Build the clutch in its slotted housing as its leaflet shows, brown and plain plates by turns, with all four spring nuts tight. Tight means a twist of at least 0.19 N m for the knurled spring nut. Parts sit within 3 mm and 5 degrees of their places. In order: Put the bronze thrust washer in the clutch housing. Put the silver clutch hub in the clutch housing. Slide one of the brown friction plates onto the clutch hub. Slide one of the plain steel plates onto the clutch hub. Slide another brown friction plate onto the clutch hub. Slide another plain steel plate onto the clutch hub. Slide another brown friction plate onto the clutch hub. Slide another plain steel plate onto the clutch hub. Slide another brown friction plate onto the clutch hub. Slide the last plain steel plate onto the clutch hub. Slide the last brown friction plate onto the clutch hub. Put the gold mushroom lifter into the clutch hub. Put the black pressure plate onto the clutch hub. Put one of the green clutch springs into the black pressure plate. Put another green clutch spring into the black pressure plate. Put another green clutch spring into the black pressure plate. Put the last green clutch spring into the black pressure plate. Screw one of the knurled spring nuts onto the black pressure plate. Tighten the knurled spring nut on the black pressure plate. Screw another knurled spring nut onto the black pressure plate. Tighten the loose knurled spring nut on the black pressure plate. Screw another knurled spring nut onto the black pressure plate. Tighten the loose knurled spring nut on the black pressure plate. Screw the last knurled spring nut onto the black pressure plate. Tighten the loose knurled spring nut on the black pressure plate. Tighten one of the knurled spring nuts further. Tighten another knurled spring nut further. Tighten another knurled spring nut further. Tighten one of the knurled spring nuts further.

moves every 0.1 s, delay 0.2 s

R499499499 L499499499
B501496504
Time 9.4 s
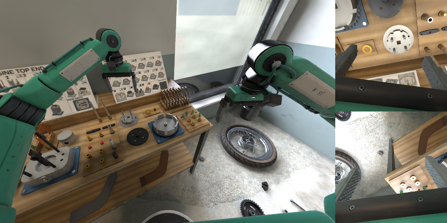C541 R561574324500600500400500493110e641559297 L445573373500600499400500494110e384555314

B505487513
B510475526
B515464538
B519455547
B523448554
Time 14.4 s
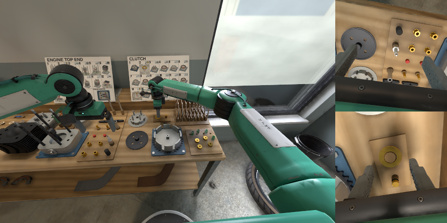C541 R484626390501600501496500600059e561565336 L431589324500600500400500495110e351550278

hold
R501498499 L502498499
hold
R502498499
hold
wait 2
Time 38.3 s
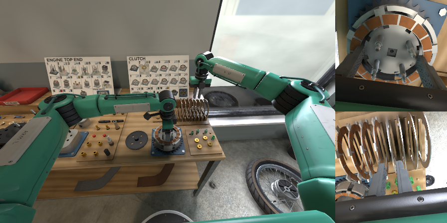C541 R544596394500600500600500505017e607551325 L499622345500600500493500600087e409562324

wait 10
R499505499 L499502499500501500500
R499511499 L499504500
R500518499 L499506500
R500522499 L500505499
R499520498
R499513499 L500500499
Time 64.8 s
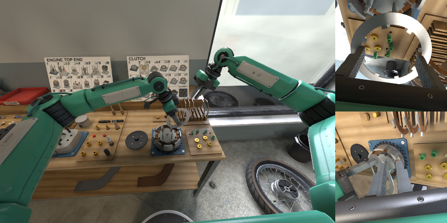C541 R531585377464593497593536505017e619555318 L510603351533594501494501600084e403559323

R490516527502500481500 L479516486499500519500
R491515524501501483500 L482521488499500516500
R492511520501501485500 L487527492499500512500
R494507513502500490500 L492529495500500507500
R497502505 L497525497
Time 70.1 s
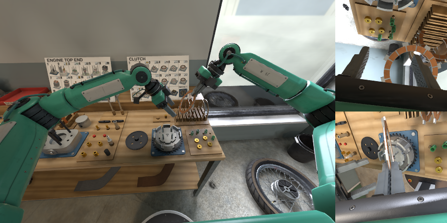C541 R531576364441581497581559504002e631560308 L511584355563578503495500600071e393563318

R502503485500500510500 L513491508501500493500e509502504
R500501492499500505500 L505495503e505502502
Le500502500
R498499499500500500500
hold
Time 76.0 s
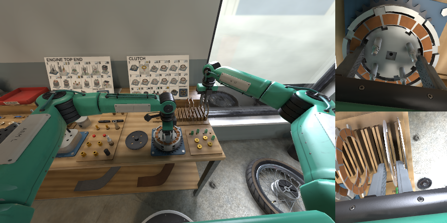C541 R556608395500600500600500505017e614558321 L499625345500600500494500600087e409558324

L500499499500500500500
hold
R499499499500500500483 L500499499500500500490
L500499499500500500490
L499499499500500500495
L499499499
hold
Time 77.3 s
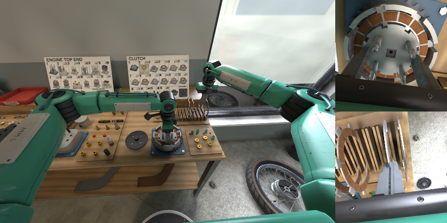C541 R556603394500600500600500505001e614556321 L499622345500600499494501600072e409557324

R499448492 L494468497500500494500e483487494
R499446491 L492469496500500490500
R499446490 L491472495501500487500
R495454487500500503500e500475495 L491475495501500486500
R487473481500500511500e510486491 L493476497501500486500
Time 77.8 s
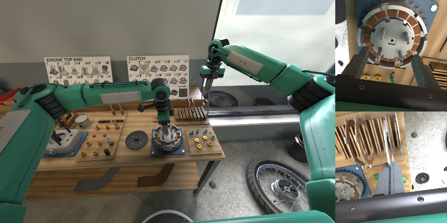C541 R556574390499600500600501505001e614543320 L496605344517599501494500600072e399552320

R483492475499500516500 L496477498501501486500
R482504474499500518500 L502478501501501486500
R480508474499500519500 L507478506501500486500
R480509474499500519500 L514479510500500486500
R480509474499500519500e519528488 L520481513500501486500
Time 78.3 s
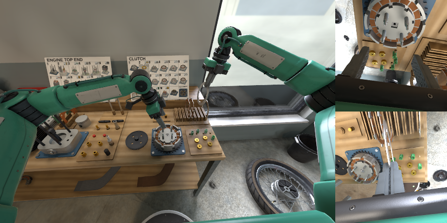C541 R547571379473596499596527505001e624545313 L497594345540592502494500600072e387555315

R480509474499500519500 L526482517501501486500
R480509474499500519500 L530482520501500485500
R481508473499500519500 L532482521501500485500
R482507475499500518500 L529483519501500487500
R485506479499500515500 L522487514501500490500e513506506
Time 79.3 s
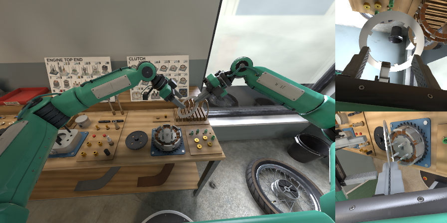C541 R532578359429571496571571503001e638563300 L518580359570571503496500600072e397563320

hold
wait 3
L504505499
L510511499
L514514500
L516514500500500499500
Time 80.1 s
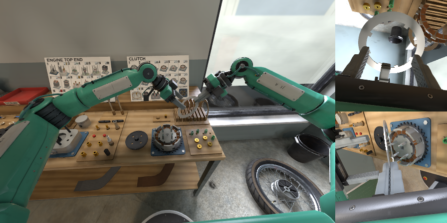C541 R532578359429571496571571503001e638563300 L520583359570571503495500600072e399564321

L512512500
L507508499500500500511
L503503499
hold
hold
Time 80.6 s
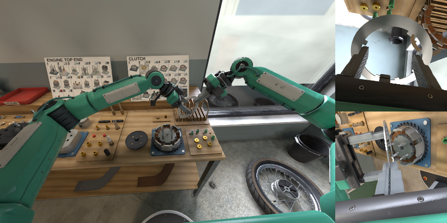C541 R532578359430571496571571503001e638563300 L526589360571571503495501600081e403567322

hold
hold
R499498499501500500516
hold
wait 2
R502496499 L496501499500500500515
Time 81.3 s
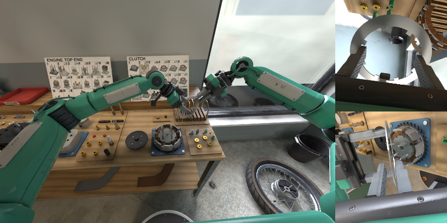C541 R532578359430571497571570504017e638563300 L526589360571571503496501600080e403568322

R508490499 L492506498500500501500
R510491505500500497500 L486511495500500505500
R508498515500500490500 L482515491499500512500
R502508523501500484500 L479516488499500517500e499480501
R497514527501500482500 L478516487499500518500
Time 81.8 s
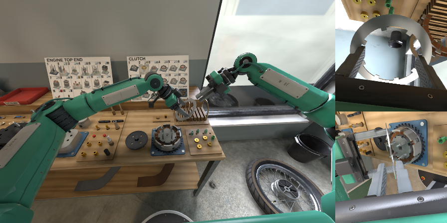C541 R536576364437577497577563504017e637561302 L520595357561579502495501600084e401567322

R494517527501500481500 L478516486499499519500
R494518527501500480500 L479516486499499519500
R494517528501500480500 L480515486499500519500
R495517528502500481500 L479514487499500519500
R495517528502500481500 L479515487499500519500
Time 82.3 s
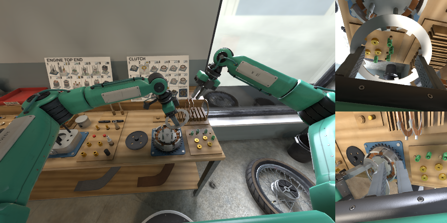C541 R534585378464593498593536505017e621555316 L510603351533594501495501600084e403557322

R495517528502500480500e458486523 L479517486499500519500e513486504
R495515525501500482500 L482522488500500517500
R496511520501500485500 L486527491500500512500
R497507513501500490500 L492529494499500507500
R498502505 L496525497
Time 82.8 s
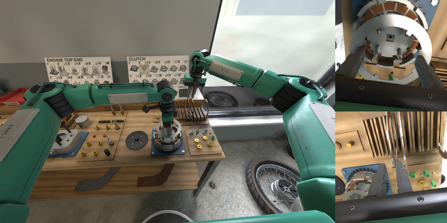C541 R532594392496600499600504505017e601549327 L500615345503600500494500600084e408552324

L499516499
L500506499
hold
hold
hold
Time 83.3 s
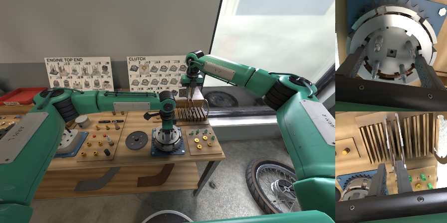C541 R532595393500600500600500505017e599548328 L499623345500600500494500600084e409556324

hold
hold
L500498500
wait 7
L500499499
hold
R500502499 L500500499
R500508499 L500503499501500500500
R499515499 L500505499
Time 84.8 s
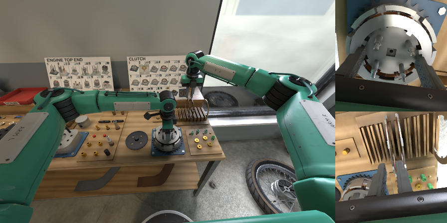C541 R532595393500600500600500505017e599549328 L499623345500600500494500600084e409556324

R499521498 L500505499
R499522498 L499504499
R500517498
R500511498
L500499499
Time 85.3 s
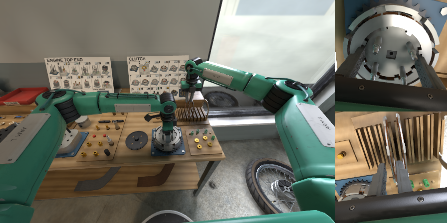C541 R532606393500600500600500505017e600554328 L499626345500600500494500600084e409558324

R499500499
hold
hold
R500499499
R500499499500500500483 L499499499500500500490
L499499499500500500490
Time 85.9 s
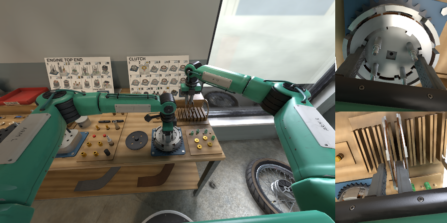C541 R532607393500600500600500505017e600554328 L500626345500600500494500600084e409558324

L500499499500500500494
hold
R499496499 L499497499
R499488499 L499492499
R499476498 L499485499e501491500
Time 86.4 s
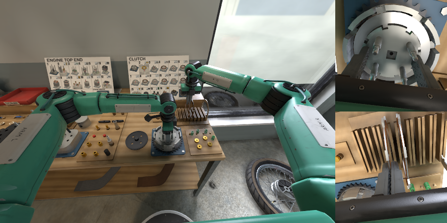C541 R532607393500600500600500505002e600554328 L500625345500600500494500600072e409558324

R499464496 L499476498e498486499
R499456493 L498471498501500498500e493486497
R499450492 L495469497501500494500
R500447491 L493469496500500490500
R499445490 L491470495500500488500
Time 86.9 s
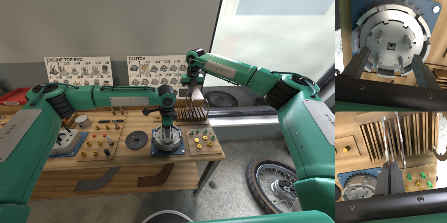C541 R532584391499600500600501505002e600545327 L498610344506600501494499600072e406550323

R499453488500500503500 L491474495501500486500
R499473481500500510500 L493476496501500486500
R500493476499500515500e529509489 L496477498501501486500
R502504475499500518500 L502478502501501486500
R500509475499500519500 L507479505500500486500
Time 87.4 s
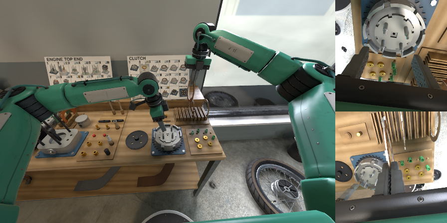C541 R532568383487599500599513505002e607540323 L495598343529596502495499600072e390552317

R500511475498500519500 L514480509500500486500
R500510475498500519500 L520480514501500485500
R500510475499500519500 L526482517501501485500e508509505
R500510475499500518500 L530482519501501486500
R500509475499500518500 L532482521501500486500
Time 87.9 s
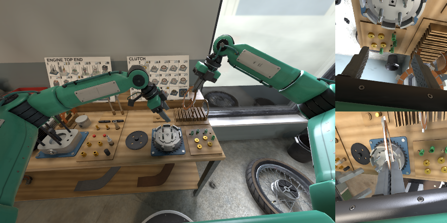C541 R532574370454589498588546505002e626553313 L504588350554584503495500600072e389557316

R500508476499500518500 L530484519501500487500
R500506480499500515500 L522486515501500489500
R500504485499500511500 L514490509500500492500
R499501492 L506495504
R498500497
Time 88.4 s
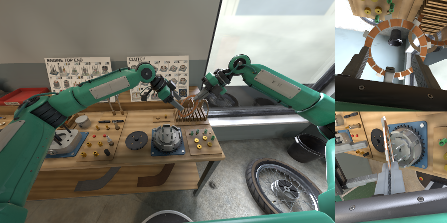C541 R532578359430572497572570504002e637564301 L518581359570571503496500600072e396563320

R498500499500500500500
hold
hold
hold
L499499498
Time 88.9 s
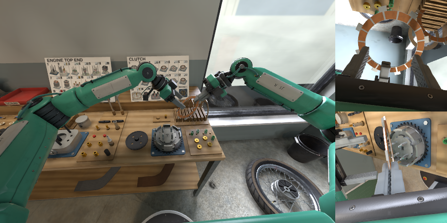C541 R532579359429571496571571503002e638564300 L518581360571571503495500600072e397563320

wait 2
L504505499
L509510499
L514514500
L515514500500501500500
L512512499
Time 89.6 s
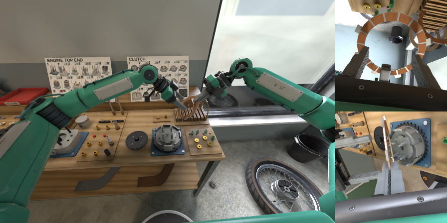C541 R532579359430571496571571503002e638564300 L521584360571571503495500600072e400565321

L508507499500500500514
L503503499
hold
R499498499
hold
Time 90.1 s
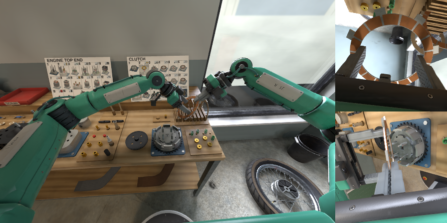C541 R532579359430571496571571503002e638564300 L526589360570571502496501600084e403567322

hold
R499498499501500500515
hold
hold
hold
R503496499 L496501499501500500512
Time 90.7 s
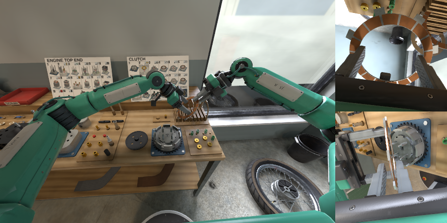C541 R532579359430571497571570504017e638564300 L526589360570571502496501600084e403567322

R509490499 L492505498501500501500e494500498
R515490505500500497500 L487511495500500505500e493495498
R520498515500500491500 L482515491499499512500
R522508523501500485500 L479517488499499517500
R521516527501500482500 L478517487499500519500
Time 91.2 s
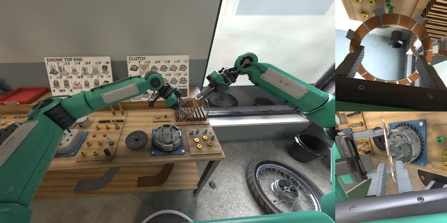C541 R540576364436577497577564504017e638562300 L520594357561579503495500600087e401564322

R520519528501500481500 L479517487499500519500
R520520529501500480500e481488519 L479516486498499519500e505493502
R520519529501501480500 L479515486499499519500e507483502
R519518529501500480500 L479516486499500519500e511478503
R520519529502500480500 L479516487499500519500
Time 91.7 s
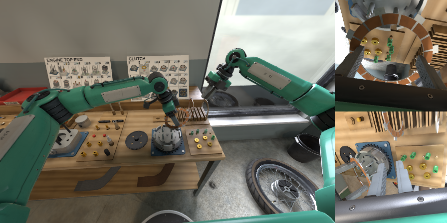C541 R550586378463593498593537504017e629556309 L510603351533594501494501600087e403555322

R520518529502500480500 L479517487499499519500
R518517526502500482500 L481522488499499516500
R515513522502500485500 L486528491499500512500
R509508514501500489500 L492530494499500507500
R503503506 L497525497
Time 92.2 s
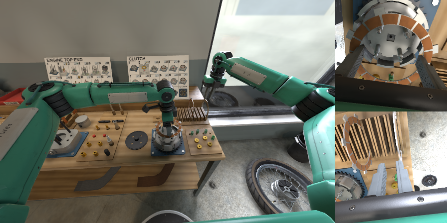C541 R561596393496600500600504505017e619553318 L500615345503600500494501600087e408551324

L499516499
hold
hold
L499499499
hold
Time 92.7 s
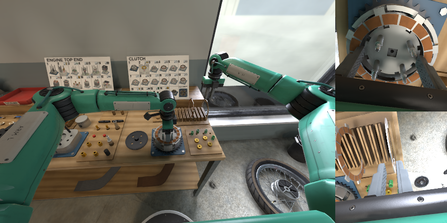C541 R562597395500600500600500505017e617553319 L499623345500600499493501600087e409555324

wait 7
R499505499 L499502499501500500500e501498500
R499511499 L499504499
R500518499 L500505499501500501500
R500521499 L500505500
R499520499 L500505499
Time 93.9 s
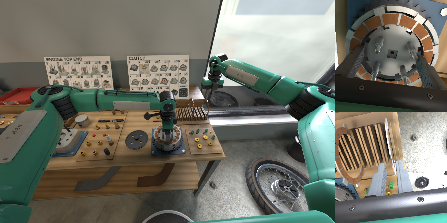C541 R562602395500600500600500505017e617555319 L499623345499600500493500600087e410554325

R499514498
R499506498
L500499498
hold
hold
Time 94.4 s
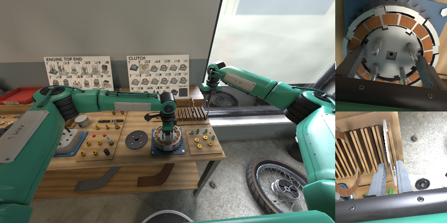C541 R562608395500600500600500505017e618558319 L499625345499600501494499600087e410554324

hold
hold
R499499499500500500483 L500499498500500499490
L500499498500500499490
L499499499500500500495
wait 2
R499492499e497494502 L499495499
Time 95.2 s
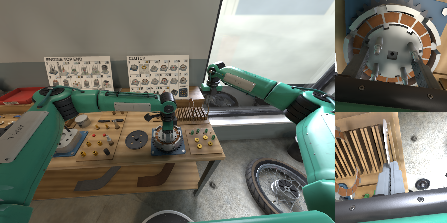C541 R562608395500600500600500505001e617558319 L499625345500600500494500600072e410554324

R499483499 L499489499
R499470497 L499481499
R499460494 L498474498500500499500
R500451493 L496469497501500495500
R499447492 L494468496501500492500
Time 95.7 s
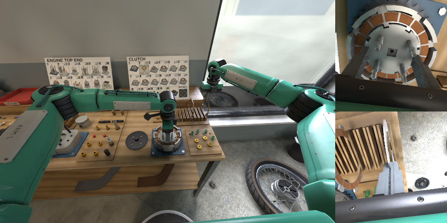C541 R562600394500600500600500505001e617553318 L499620345500600500494500600072e409552324

R498446490 L492470496501500489500
R498447489500500501500e496474498 L491473495500501487500
R492461485500500506500e503477493 L491475496500501486500
R482481478499500513500e511494491 L493476497501500486500
R477497474499500517500e517510490 L499477500501500486500
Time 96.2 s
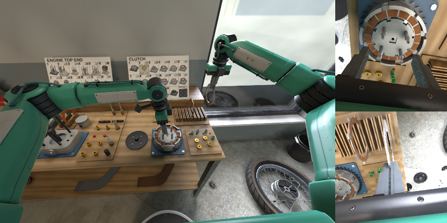C541 R561572390498600500600502505001e618540316 L496604343518598501494500600072e394550318

R475505473499500518500e519518489 L504478503501500486500
R475509474499500519500e519519488 L510479507500500486500
R474509474499500519500e517523489 L516480511501501485500
R475509474499500519500e516527489 L523481515501501485500
R475508473499500519500e516528488 L528481519501500486500
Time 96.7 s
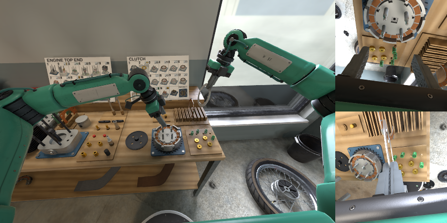C541 R549573376467594499594533505001e629548309 L498592346544590502494500600072e386554315

R475508473499500519500e515525487 L531482520501500486500
R476508474499500519500e514521486 L532482521501500485500
R478507477499500516500 L526486517500500488500
R482504482499500513500 L518488513501500491500
R489502488499500509500 L510492506501500494500
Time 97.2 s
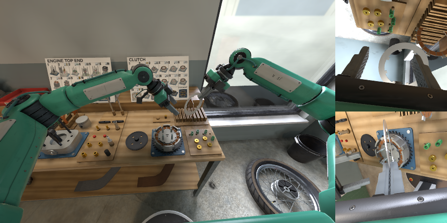C541 R536577363437578497578563504001e637560302 L514583357566575503495500600072e395560319

R495500494500500504500 L503497501
R498499498
hold
hold
hold
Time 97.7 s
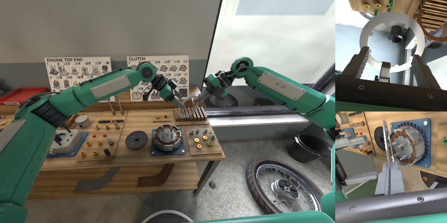C541 R532578359429571497571571504001e639562300 L518580359571571504495500600072e396562320

L505504499
L510510500e510504504
L514514501e512503505
L516514501
L513512500
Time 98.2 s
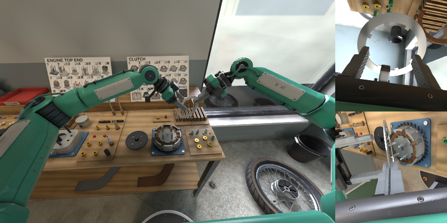C541 R532579359429571497571571504001e639562300 L522585360571571503495500600072e399562321

L508507500501501500511
hold
L499500498500500500500
L499499498
hold
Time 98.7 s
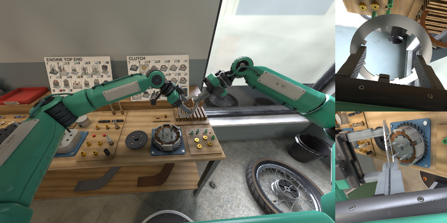C541 R532578359429571497571571504001e638562300 L526588360571571503496500600080e403564322

hold
R499498499500500500516
hold
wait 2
R502496499 L497501499500500500515
R509490499 L492506498
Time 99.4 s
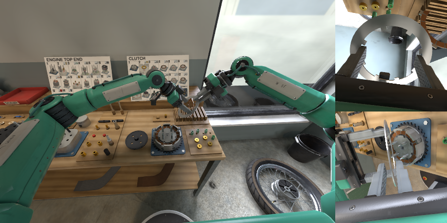C541 R532578359429571496571571504017e638562300 L526588360571571503496500600080e403564322

R512490505501500496500 L486511495500500505500
R510498515501500490500 L481515490500500512500
R505508523501500485500 L479516488499499517500
R502515527501500482500 L479517487499499519500
R500518527501500480500 L479516487499500519500
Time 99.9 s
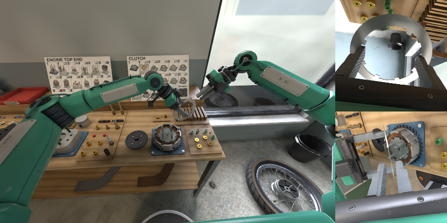C541 R537576364437577497577564504017e635559304 L520594358562579503496500600084e400561322

R499518527501500480500 L479516486498500519500e509482503
R499517528501501481500 L479516485498500519500e510482503
R500517528501501481500 L479515486499500519500e511484503
R500517528502500480500 L479516487499500519500e512487503
R499516528502500480500 L479517486499500519500e512489503
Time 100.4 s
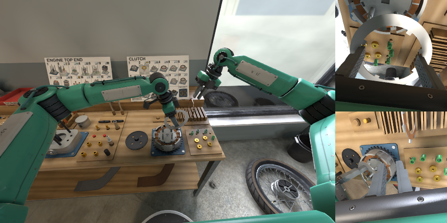C541 R538586379467594498594533504017e620553317 L509604351530595501495501600084e404552323

R500515525501500482500 L482521488499500517500e514495504
R500512520501500486500 L486527491499500512500e512504504
R500507513501500490500 L492529494500500507500e507510503
R500502505 L497525497e503513502
R499499500 L499516498e501509501
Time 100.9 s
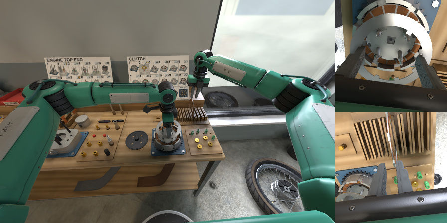C541 R538595393499600499600501505017e604549326 L499618345500600499495501600084e409550324

L500506499
R499499499501500500500
hold
hold
hold
